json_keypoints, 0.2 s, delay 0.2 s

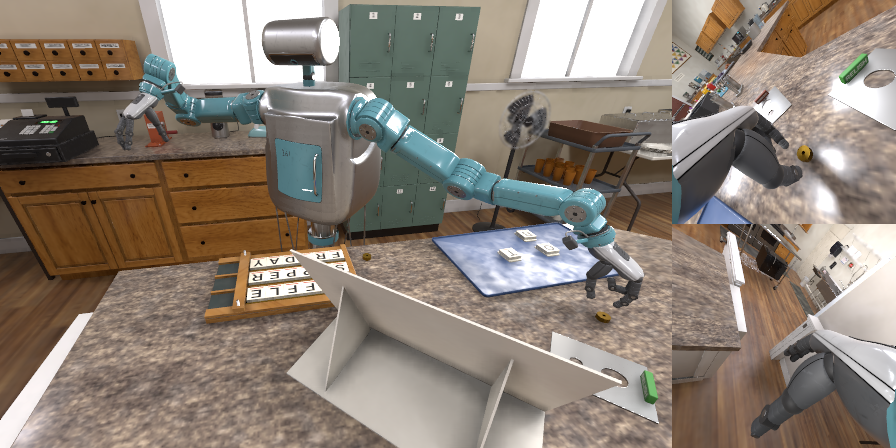R 421 -342 314, 0 0 -100, 100 0 0, 96, tips 15 -12 123, 21 106 124, 4 106 125. L 68 868 50, 0 0 -100, -5 -100 0, 19, tips 15 -23 124, 15 -70 125, 6 -44 74. Base. Camera 864 675 542, -72 -51 -48, -57 82 -1
{"right": {"points": [420.5, -342.5, 434.1, 362.8, -342.5, 314.0, 478.8, -342.4, 314.3], "thumb": [15.0, -12.0, 123.1], "index": [21.2, 105.6, 124.3], "middle": [4.1, 106.3, 125.3]}, "left": {"points": [68.0, 868.2, 169.8, 67.0, 848.7, 49.8, 69.0, 887.7, 49.8], "thumb": [14.8, -22.8, 124.2], "index": [15.2, -70.3, 125.4], "middle": [6.1, -43.5, 74.2]}, "base": [0.0, 0.0, 0.000]}

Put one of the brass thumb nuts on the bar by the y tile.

{"right": {"points": [420.4, -342.4, 434.3, 362.7, -342.4, 314.1, 478.7, -342.3, 314.4]}, "left": {"points": [74.2, 874.0, 163.9, 73.4, 854.5, 43.9, 75.4, 893.6, 43.9], "thumb": [14.9, -22.6, 124.2], "index": [14.5, -70.9, 125.7], "middle": [6.0, -43.5, 74.2]}, "base": [-0.1, 0.1, 0.000]}
